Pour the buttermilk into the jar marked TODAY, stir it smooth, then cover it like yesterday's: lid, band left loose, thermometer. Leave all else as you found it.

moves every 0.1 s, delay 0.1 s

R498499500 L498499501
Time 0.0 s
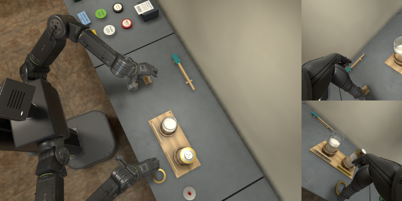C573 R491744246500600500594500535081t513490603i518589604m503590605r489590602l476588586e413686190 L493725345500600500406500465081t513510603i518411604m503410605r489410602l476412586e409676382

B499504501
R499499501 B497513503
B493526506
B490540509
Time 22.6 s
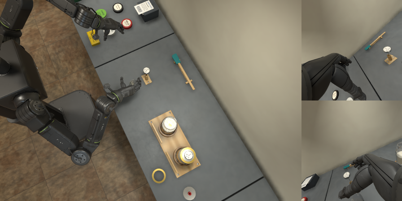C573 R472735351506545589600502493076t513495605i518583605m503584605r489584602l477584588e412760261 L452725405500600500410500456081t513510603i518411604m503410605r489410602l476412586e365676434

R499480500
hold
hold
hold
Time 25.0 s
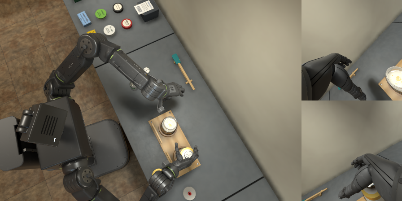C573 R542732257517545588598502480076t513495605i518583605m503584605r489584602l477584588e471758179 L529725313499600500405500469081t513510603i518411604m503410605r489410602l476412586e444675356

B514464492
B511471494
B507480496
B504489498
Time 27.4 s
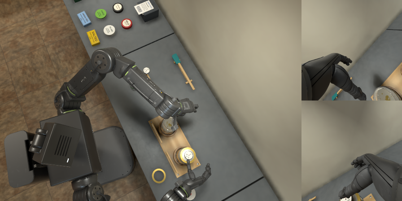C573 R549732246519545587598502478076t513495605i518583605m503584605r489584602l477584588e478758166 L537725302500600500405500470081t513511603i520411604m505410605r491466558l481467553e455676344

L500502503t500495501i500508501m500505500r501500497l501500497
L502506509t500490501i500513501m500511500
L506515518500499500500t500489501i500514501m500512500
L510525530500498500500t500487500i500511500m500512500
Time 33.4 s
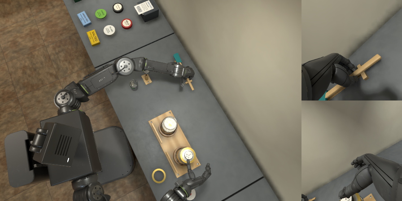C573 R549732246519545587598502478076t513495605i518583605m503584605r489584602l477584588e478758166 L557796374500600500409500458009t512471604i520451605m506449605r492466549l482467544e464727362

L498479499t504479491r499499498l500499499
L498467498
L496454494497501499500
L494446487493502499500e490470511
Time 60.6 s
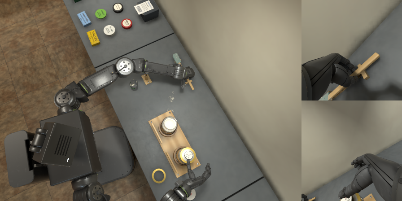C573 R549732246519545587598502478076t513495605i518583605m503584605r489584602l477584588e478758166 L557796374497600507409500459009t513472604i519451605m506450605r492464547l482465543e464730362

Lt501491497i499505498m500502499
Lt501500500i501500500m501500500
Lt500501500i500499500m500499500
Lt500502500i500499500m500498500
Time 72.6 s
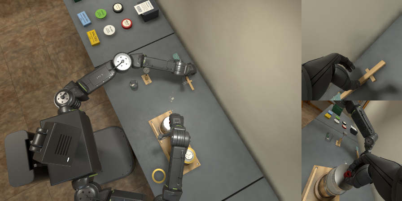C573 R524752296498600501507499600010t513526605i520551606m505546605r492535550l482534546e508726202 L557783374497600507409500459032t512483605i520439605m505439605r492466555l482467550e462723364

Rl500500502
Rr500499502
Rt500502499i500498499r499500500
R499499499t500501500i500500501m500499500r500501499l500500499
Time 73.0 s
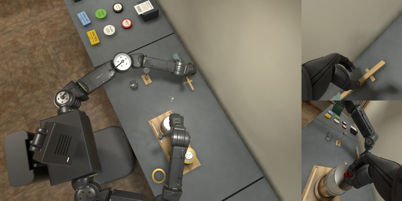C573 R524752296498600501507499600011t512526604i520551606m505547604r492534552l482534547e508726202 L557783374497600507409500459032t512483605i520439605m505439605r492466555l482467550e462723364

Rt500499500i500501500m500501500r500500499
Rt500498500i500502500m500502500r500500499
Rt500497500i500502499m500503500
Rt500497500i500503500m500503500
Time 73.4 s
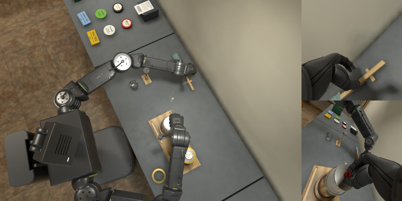C573 R524752296498600501507499600014t512524605i520553606m505548604r492534551l482534546e508726202 L557783374497600507409500459032t512483605i520439605m505439605r492466555l482467550e462723364

Rt500492500i500509500m500510501r500500502l500500501
Rt501491500i500511500m500514501
Rt501494500i500508499r500499502
Rr500500502l500500501
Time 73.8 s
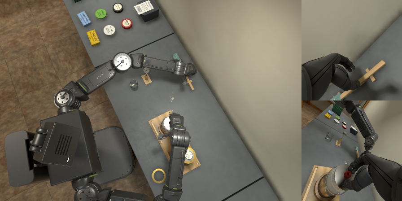C573 R524752296498600501507499600034t513516605i520563606m505561605r492534553l482534547e508726202 L557783374497600507409500459032t512483605i520439605m505439605r492466555l482467550e462723364

Rt500499500l500500501
Rr500500502l500500501
Rl500500501
hold
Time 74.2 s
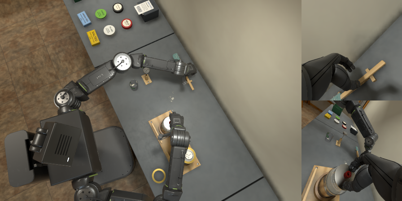C573 R524752296498600501507499600036t513515605i520564605m505563605r492534555l482534548e508726202 L557783374497600507409500459032t512483605i520439605m505439605r492466555l482467550e462723364

hold
R499497500t500495500i500505500m500506500l501499501
R499493500t500490500i500511500m500511500
R499484499t500485500i500515500m500516500
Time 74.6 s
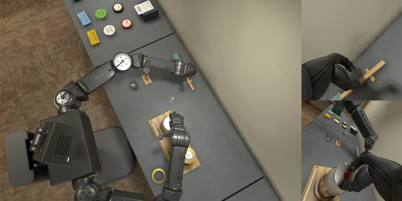C573 R524751296498600501507499600045t513511605i520569605m505568606r492534555l482533549e508725202 L557783374497600507409500459032t512483605i520439605m505439605r492466555l482467550e462723364

R498478495500499500500t500482500i500517500m500517500
R498475486500497500500t500483499i500512500m500516500e498482490 Le502502499
R497479473500495500500i500508499e495483479
R496491456500491500500i500504499e491491466
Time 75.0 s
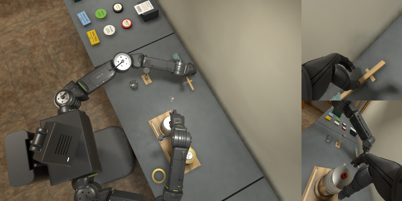C573 R524744292498600501504499600081t513491604i520587605m505588606r492534555l482533550e507720199 L557783375497600507409500459032t512483605i520439605m505439605r492466555l482467550e462723364

R495504443500489500500e485502452
R493516434500486500500i500503499e480507446
R490525432500486500500e475509445
R487533433499485500500
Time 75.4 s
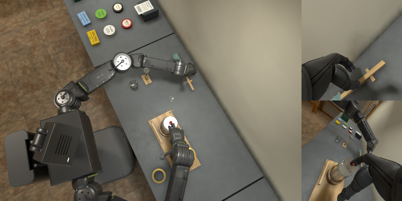C573 R522747271499600501490499599081t513489603i520589604m505589606r492534555l482533550e501721181 L557783374497600507409500459032t512483605i520439605m505439605r492466555l482467550e462723364

R485539436499486500500
R484544440499486499500
R482548443499487499500
R481553447499487500500
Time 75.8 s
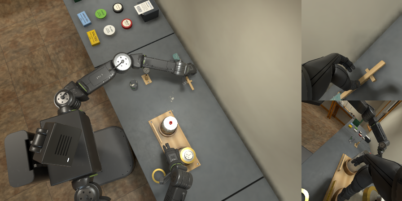C573 R517761250500600501474499596081t513489603i520589604m505589606r492534555l482533550e489727165 L557783374497600507409500459032t512483605i520439605m505439605r492466555l482467550e462723364

R481555451499488500500
R482554456499489500500
R483549461499490500500
R485538470499492500500
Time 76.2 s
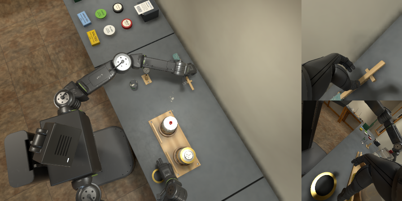C573 R510780234500600500461500592081t513489603i520589604m505589606r492534555l482533550e478731155 L557783374497600507409500459032t512483605i520439605m505439605r492466555l482467550e462723364

R489526480
R493514489500497500500
hold
hold
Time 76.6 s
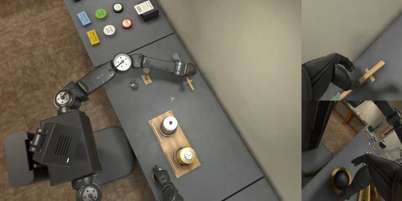C573 R508787229500600500456500590081t513489603i520589604m505589606r492534555l482533550e474731153 L557783374497600507409500459032t512483605i520439605m505439605r492466555l482467550e462723364

hold
hold
hold
R499499501
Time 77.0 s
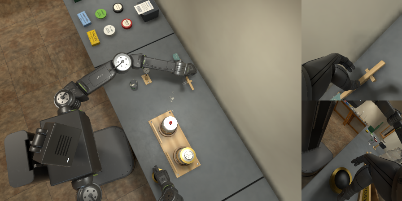C573 R508787229500600500456500590081t513489603i520589604m505589606r492534555l482533550e474731153 L557783374497600507409500459032t512483605i520439605m505439605r492466555l482467550e462723364

R499499502
hold
hold
hold
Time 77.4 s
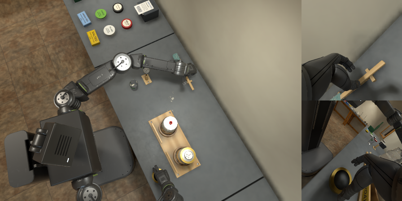C573 R508787229500600500456500590081t513489603i520589604m505589606r492534555l482533550e475731153 L557783374497600507409500459032t512483605i520439605m505439605r492466555l482467550e462723364

R499506500
R499514500
R499523500
R499528501499500499500
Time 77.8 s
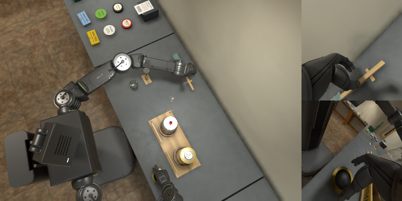C573 R508791229500600500456500590081t513489603i520589604m505589606r492534555l482533550e475733153 L557783374497600507409500459032t512483605i520439605m505439605r492466555l482467550e462723364

R499525500
R499518501
R499509500
hold
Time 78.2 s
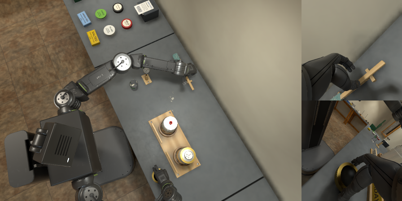C573 R508798229500600499456501590081t513489603i520589604m505589606r492534555l482533550e476735154 L557783374497600507409500459032t512483605i520439605m505439605r492466555l482467550e462723364

hold
hold
Rt500507502i500497501m500498500
Rt500509501i500495501m500495499
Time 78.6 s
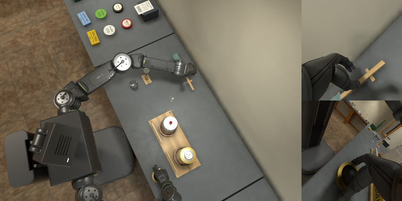C573 R508799229501600499456501590081t513490603i520589604m505589606r492534555l482533550e476735154 L557783374497600507409500459032t512483605i520439605m505439605r492466555l482467550e462723364

Rt500508501
Rt500505500i500495500m500496500
Rm500494500
Rt500499500i500501500
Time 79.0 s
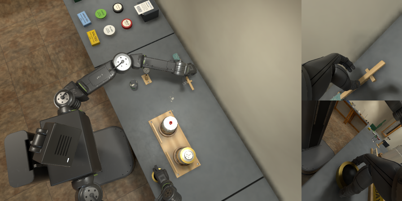C573 R508799229501600499456501590073t513497604i520583605m505583605r492534555l482533550e476735154 L557783374497600507409500459032t512483605i520439605m505439605r492466555l482467550e462723364

Rt500502500i500499500m501500500
Rt500512501i499495501m500498500r500500499
Rt500521501i499489501m500494500r500500497l500500498
Rt501524500i499488501m500489500
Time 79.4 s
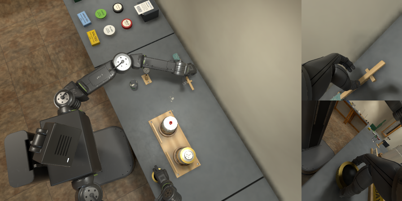C573 R508799229501600499456501590071t513499604i520582605m505583605r492534554l482533549e476735154 L557783374497600507409500459032t512483605i520439605m505439605r492466555l482467550e462723364

Ri499487501m500488500l501500498
R499496500t501523499m500488500r500500498l501501498
R499490501m500488500r500500498
R500479503500501500500r500500498l500500498e502491500
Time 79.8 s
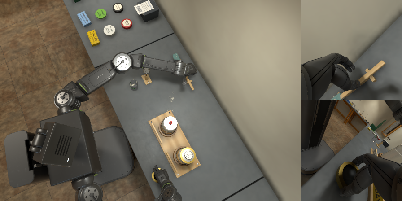C573 R508797229500600499456501590069t513500604i520582605m505582605r492534551l483534546e476735154 L557783374497600507409500459032t512483605i520439605m505439605r492466555l482467550e462723364

R502467507500503500500e502491500
R505454515500506500500r500500498l500500498e507489504
R508444523500509500500
R511438532501512500500
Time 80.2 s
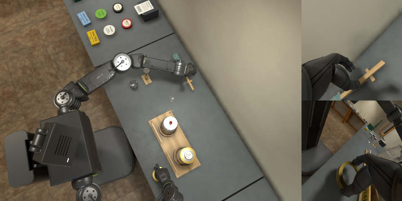C573 R510781235501600499463501593069t513500604i520582605m505582605r492534549l482533544e477731155 L557783374497600507409500459032t512483605i520439605m505439605r492466555l482467550e462723364

R513436537501513500500r500501498l500501499
R514435541501514500500
R513437543500515500500
R512442547500517500500e533483533
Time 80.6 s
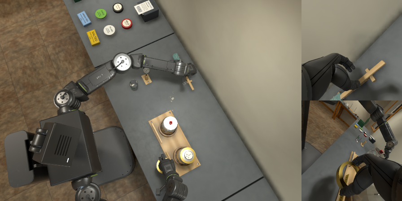C573 R515762247500600499477501597069t513500604i520582605m505582605r492534548l482534544e486728162 L557783374497600507409500459032t512483605i520439605m505439605r492466555l482467550e462723364

R512450553500519500500e533481538
R512460561501521500500r499501499l500501499
R511470567501522499500
R510479572501523499500
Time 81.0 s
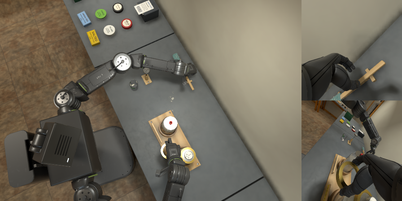C573 R520746269500600499504501600069t513500604i520582605m505582605r491535547l482535543e497721176 L557783374497600507409500459032t512483605i520439605m505439605r492466555l482467550e462723364

R507485573501523499500
R504493567501521499500e521484556
R502501557501518499500
R500508539501513499500
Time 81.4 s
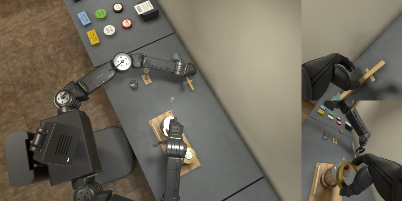C573 R522743290500600499526501597069t513500604i520582605m505582605r491535547l482535543e506715195 L557783375497600507409500459032t512483605i520439605m505439605r492466555l482467550e462723364

R499511523501508499500
R500509510
hold
hold
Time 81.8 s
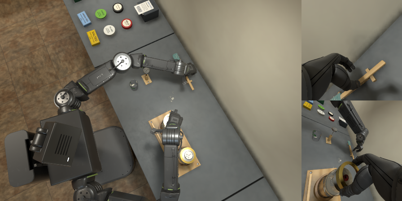C573 R523746296500600500532500595069t513500604i520582605m505582605r491535547l482535543e507716201 L557783374497600507409500459032t512483605i520439605m505439605r492466555l482467550e462723364

hold
hold
hold
hold
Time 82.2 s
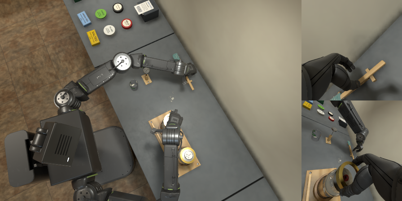C573 R523746296501600500532500595069t513500604i520582605m505582605r491535547l482535543e507716201 L557783374497600507409500459032t512483605i520439605m505439605r492466555l482467550e462723364

R499500498
hold
hold
hold
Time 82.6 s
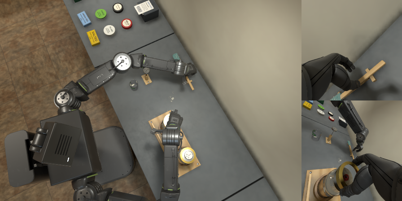C573 R523747296501600500532500595069t513500604i520582605m505582605r491535547l482535543e507716200 L557783374497600507409500459032t512483605i520439605m505439605r492466555l482467550e462723364

R498504499
R498509498
R498515498499500499500
R499517498
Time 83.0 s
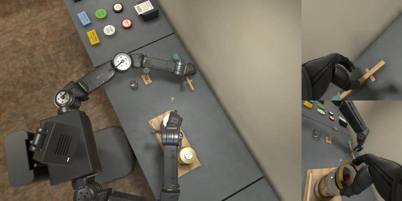C573 R522749295501600500532500595069t513500604i520582605m505582605r491535547l482535543e507717200 L557783374497600507409500459032t512483605i520439605m505439605r492466555l482467550e462723364

R499517499
R499514500
R498511500
R499507500
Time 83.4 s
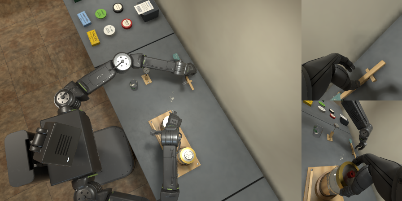C573 R522755295501600499532501595069t513500604i520582605m505582605r491535547l482535543e507720199 L557783374497600507409500459032t512483605i520439605m505439605r492466555l482467550e462723364

hold
R499501499
hold
hold
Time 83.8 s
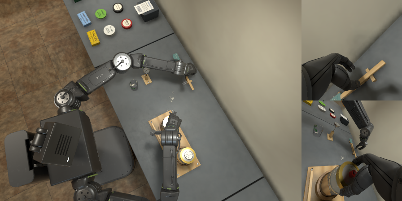C573 R522756295502600499532500595069t513500604i520582605m505582605r491535547l482535543e507720199 L557783374497600507409500459032t512483605i520439605m505439605r492466555l482467550e462723364

hold
Rt500512501i500494501m500494500
Rt499500500i500499500m500499500
Rt500499500i500501500m500501500
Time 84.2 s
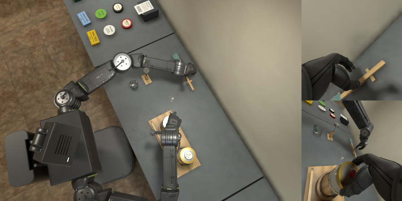C573 R522756295501600499532500595072t512498604i520583605m505583605r491535547l482535543e507720199 L557783374497600507409500459032t512483605i520439605m505439605r492466555l482467550e462723364

Rt500499500i500502500m500502500
R499499499t500499500i500502500m500502500
Rt500498500i500503500m500503500
Rt500491499i500505499m500505500r500500502l500499503
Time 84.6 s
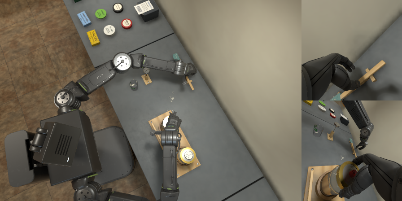C573 R522756295501600499532501595076t512497604i520585605m505585605r491535547l482535543e507720199 L557783374497600507409500459032t512483605i520439605m505439605r492466555l482467550e462723364

R499499500t500492499r500499503
Rr500499506l501498505
Rl500499503
Rt501501500l500500502
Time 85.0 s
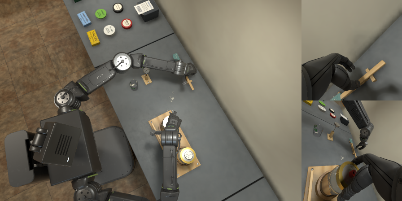C573 R522756295501600499532501595081t512489603i520589604m505589605r491534552l482533547e507720199 L557783374497600507409500459032t512483605i520439605m505439605r492466555l482467550e462723364

Rr500500502l500500501
Rr500500502l501500501
hold
Rl500500501
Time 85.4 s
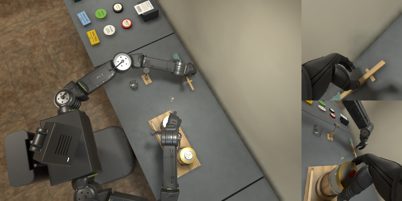C573 R522756295501600499532501595081t513490603i520589604m505589605r491534555l482533549e507720199 L557783374497600507409500459032t512483605i520439605m505439605r492466555l482467550e462723364

Rr500500501l500500501
hold
hold
hold
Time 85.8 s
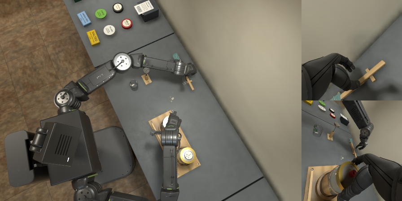C573 R522756295501600499532501595081t513490603i520589604m505589605r491534555l482533549e507720199 L557783374497600507409500459032t512483605i520439605m505439605r492466555l482467550e462723364

hold
hold
hold
hold
